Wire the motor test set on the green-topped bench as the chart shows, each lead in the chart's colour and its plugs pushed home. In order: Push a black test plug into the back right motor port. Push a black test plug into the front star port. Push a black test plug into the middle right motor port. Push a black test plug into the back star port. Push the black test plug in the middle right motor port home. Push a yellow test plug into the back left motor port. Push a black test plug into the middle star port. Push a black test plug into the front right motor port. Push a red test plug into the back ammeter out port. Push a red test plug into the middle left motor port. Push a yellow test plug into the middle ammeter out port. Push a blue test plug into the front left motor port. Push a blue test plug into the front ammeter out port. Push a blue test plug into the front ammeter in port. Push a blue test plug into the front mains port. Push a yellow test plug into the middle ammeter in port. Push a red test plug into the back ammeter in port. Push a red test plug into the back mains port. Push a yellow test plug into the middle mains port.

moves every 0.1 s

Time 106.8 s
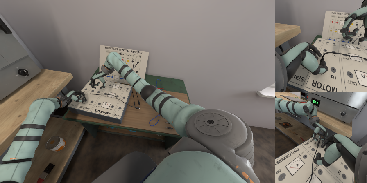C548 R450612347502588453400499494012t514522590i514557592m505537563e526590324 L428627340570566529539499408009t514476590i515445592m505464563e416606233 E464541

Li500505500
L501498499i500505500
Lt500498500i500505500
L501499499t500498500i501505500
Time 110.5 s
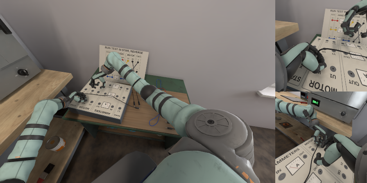C548 R450612348502588453400499494012t514522590i514557592m505537563e525590325 L429630342569566529539499408000t515467590i517460591m506462553e417607234 E464541

Lt501487493
hold
hold
hold
Lt501488493i502509493
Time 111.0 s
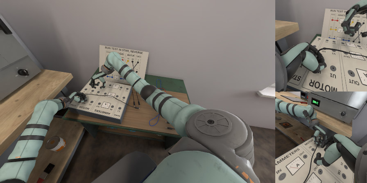C548 R450612348502588453400499494012t514522590i514557592m505537563e525590325 L429631342570566529539499408000t515467590i517460591m506462553e418607234 E464541

L499499499t501493496i501503496m500500502
Lt500502499i499493499m500502506
L499499498t500507500i499487501m500501506
L498498498t499509501m500500505
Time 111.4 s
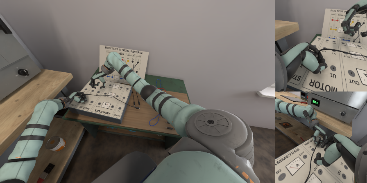C548 R450612348502588453400499494012t514522590i514557592m505537563e526590325 L429631341570566529539499408001t516471590i516451591m506464558e418607234 E464541

L499496497t498508501i498493501m499499506
L499493497
L499492497t499501500i499499500
L500491498t500499500
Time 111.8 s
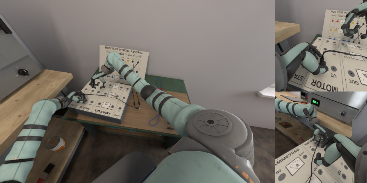C548 R450612347502588453400499494012t514522590i514557592m505537563e526590325 L428629341570566529539499408009t514477591i515446591m505463563e417607233 E464541

L500491499
L500493499t500499500
L500495498
hold
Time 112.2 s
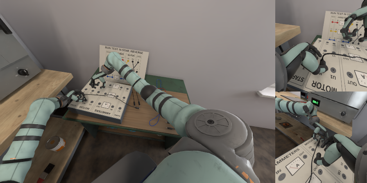C548 R450612347502588453400499494012t514522590i514557592m505537563e526590324 L428626341570566529539499408008t514476591i515446592m505463563e416606233 E464541

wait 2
Lt500497500i500504500
L501498499t500496500i500505500
Lt500496500
Li500504500
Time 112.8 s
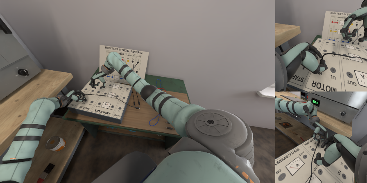C548 R450612347502588453400499494012t514522590i514557592m505537563e526590324 L428626341570566529539499408002t514472591i515450592m505463563e416606233 E464541

hold
Lt500498500i500502500
Lt501499498i501503498m500500499
Lt501493496i502508496m501500497
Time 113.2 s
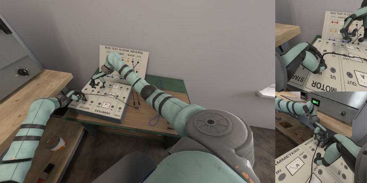C548 R450612347502588453400499494012t514522590i514557592m505537563e526590324 L428626341570566529539499408000t515470590i516453591m505463562e416606233 E464541

Lt501489494i502512493
Lt501492496i501508496m500500497
Lt500493497m500500497
L500499499t501494497i500506497
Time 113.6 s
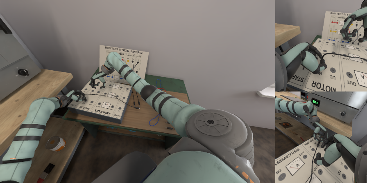C548 R450612347502588453400499494012t514522590i514557592m505537563e526590325 L428626341570566529539499408000t515470590i516454591m505463558e416606233 E464541

L500500499t501496498i501505498m500500497
L501501499t500497499i500503499
L501502499t500498499m500500497
L501503499i500502499m500500499
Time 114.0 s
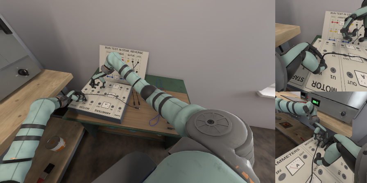C548 R450612348502588453400499494012t514522590i514557592m505537563e526590325 L428627341570566529539499408000t515471591i516454591m505463556e416606233 E464541

L501503499i500501500m500500501
L500503499t499499500m500500503
Lt499498500m500500503
hold
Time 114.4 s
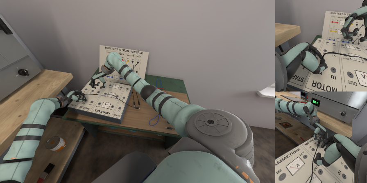C548 R450612348502588453400499494012t514522590i514557592m505537563e526590325 L428627341570566529539499408000t516471590i516454591m505463558e416606234 E464541

Li500502500
hold
hold
Li500501500m500500501
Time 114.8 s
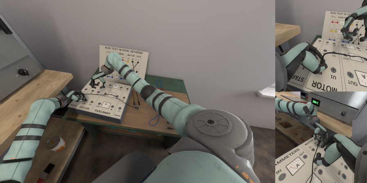C548 R450612348502588453400499494012t514522590i514557592m505537563e526590325 L428627341570566529539499408000t516471591i516454591m505463558e416606234 E464541

hold
Lt499499499
Lm500500501
L501503499t499499500
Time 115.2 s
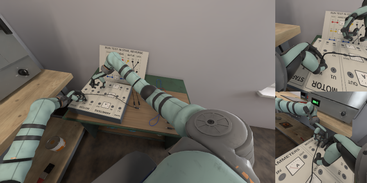C548 R450612348502588453400499494012t514522590i514557592m505537563e526590325 L428627341570566529539499408000t516471590i516454591m505463559e416606234 E464541

L501504499t499498500
L501505499t499497499i500502500
L501506499t499496499m500500498
L501506499
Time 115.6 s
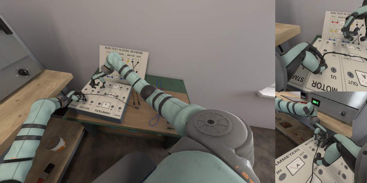C548 R450612348502588453400499494012t514522590i514557592m505537563e525590325 L428627341570565530539500408000t516471590i516455591m506463558e416606234 E464541

Li501503500m500500497
Li501503499
Lm500500498
Lm500499498
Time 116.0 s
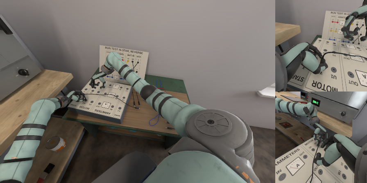C548 R450612348502588453400499494012t514522590i514557592m505537563e525590325 L428628341570565529539499408000t517471590i517455590m506463556e416606234 E464541

L502506499t498495498
L502507499i500504499
L501508499t498494498m500500499
Lt498493497i500506498m500500498
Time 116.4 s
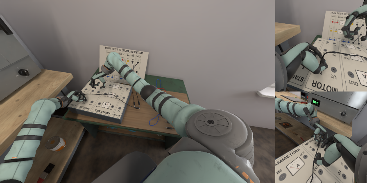C548 R450612348502588453400499494012t514522590i514557592m505537563e525590325 L428628342570565530539500408000t517471590i516455590m506462554e416606234 E464541

L501508499t499492497
L502508499
hold
hold
Lt499493498i501505499
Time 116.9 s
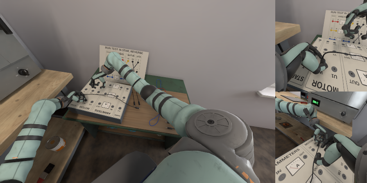C548 R450612348502588453400499494012t514522590i514557592m505537563e526590325 L428629341570565530539500408000t517471590i516455590m506462553e417606234 E464541

L501499500500500500500
hold
L501499500
hold
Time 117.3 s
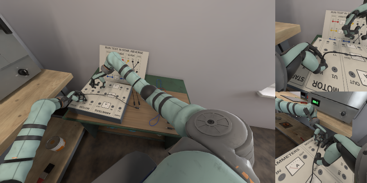C548 R450612348502588453400499494012t514522590i514557592m505537563e526590325 L428628341570565529539499408000t517471591i516455591m506462553e417606234 E464541

Li501505497
L501498499
hold
hold
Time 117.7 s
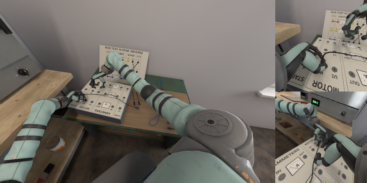C548 R450612347502588453400499494012t514522590i514557592m505537563e526590325 L428628341570565529539499408000t517471591i517455591m506462553e417606233 E464541

hold
R510499498503505499500 L502502499i500505498
R521500496505510497500 L503505498t498498498i499500499m500501503
R530500495507515496500 L503505498499500500500t498504500i499493500m500501507
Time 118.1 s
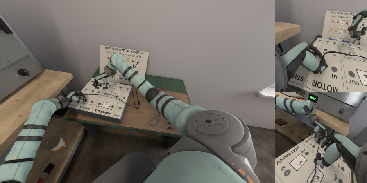C548 R456612347500591458400502505012t514522590i514557592m505537563e532594325 L428629341570565530539500408000t517471590i516454590m506463554e417607234 E464541

R536501495509518495500 Lt497507500i498489501m500500507
R540501495509520493500 Lt497508501i498489502m500500505
R542501494509522491500e545510494 L499501499t497509502i498492501m500500504
R543501493508522490500e542505494 L492493495t496508503i499498500
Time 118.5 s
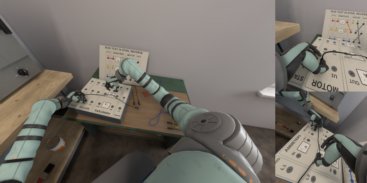C548 R474613345499596473408510537012t514522590i514557592m505537563e553601322 L427629341570566529539499408011t515477590i514443592m506464562e417606233 E464541

R543501493507521489500e540499496 L485482490
R544501493507521488500e538492498 L484467482500500502500t499500500
R545501494506522487500e535488499 L487459473499501504500t501498499
R545501494505522487500 L492459462497503507500
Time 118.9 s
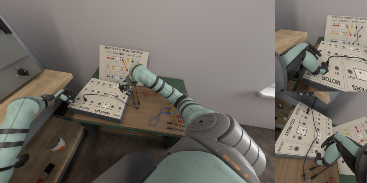C548 R494615342508598482428519567012t514522590i514557592m505537563e571599320 L421615331567569528539500408012t514479590i514443592m506464562e409605228 E464541

R543504495504521487500 L495463454496504509500
R536516496502519487500 L497466450496504510500t500499500
R526529497501516489500 L498467449496504511500
R516533499500511492500e504512490 L497469450495505511500
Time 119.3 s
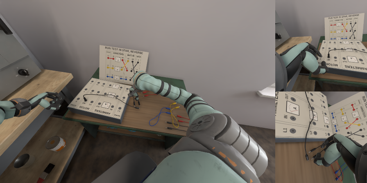C548 R508624341519596481452526584012t514522590i514557592m505537563e582594319 L419601310555581521535501406011t514478590i514443592m506464562e397599214 E464541

R509532499500507495500e499517488 L497472452495505510500
R505526499500504496500e498514490 L498482458497504508500
R503518498500503497500 L499494466498503506500
R502509499 L499506476498502504500
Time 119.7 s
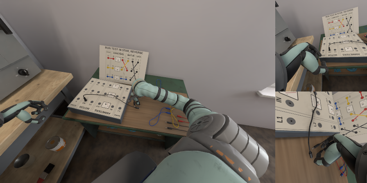C548 R511635341523595479459529587012t514522590i514557592m505537563e582600314 L418596293546588516531501405011t514478590i514443592m506464562e389592201 E464541

L500513486
L500509493499501500500
hold
R500498499
hold
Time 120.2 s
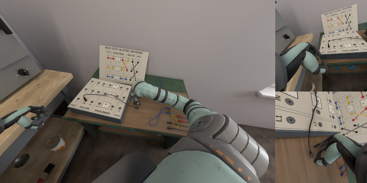C548 R511635341523595479459529587012t514522590i514557592m505537563e582600314 L418599290545588514530500405011t514478590i514443592m506464562e390594197 E464541

R501498499
R505499499 L504499500 B501501502
R510499498500501500500 L508499502500501500500 B504502505
R514499496500502500500 L511499503500502500500e503504510 B506504508
